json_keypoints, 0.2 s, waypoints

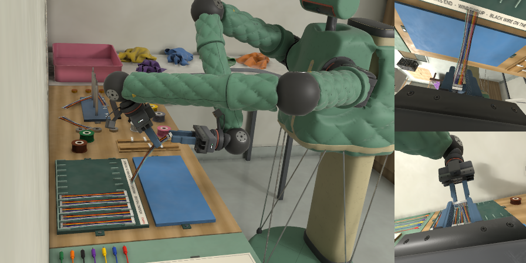R 727 325 959, 99 0 10, 0 -100 0, 32. L 781 326 945, -56 0 -83, 0 -100 0, 26. Base. Camera 1077 1688 1545, -28 -89 -37, -96 26 9
{"right": {"points": [607.5, 325.0, 946.9, 726.8, 351.0, 959.3, 726.9, 299.3, 959.4]}, "left": {"points": [848.1, 326.5, 1045.0, 781.1, 303.3, 945.5, 780.9, 349.4, 945.5]}, "base": [0.0, 0.0, 0.000]}

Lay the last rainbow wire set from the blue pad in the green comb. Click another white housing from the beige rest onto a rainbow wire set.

{"right": {"points": [609.3, 324.9, 945.2, 728.7, 345.8, 957.6, 728.7, 304.1, 957.6]}, "left": {"points": [848.1, 326.7, 1045.0, 781.1, 316.4, 945.5, 781.0, 336.4, 945.5]}}
